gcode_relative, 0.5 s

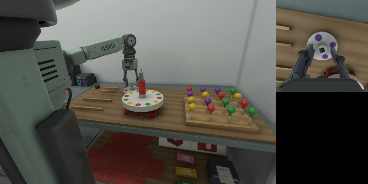R 782 -102 72, 0 0 -100, 0 -100 0, 54. Base. Camera 6 -255 335, 92 14 -38, 12 -99 -6

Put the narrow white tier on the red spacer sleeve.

G91 G1 X0.3 Y-0.3 Z-12.5 A0.0 B0.2 C0.2 S45.9
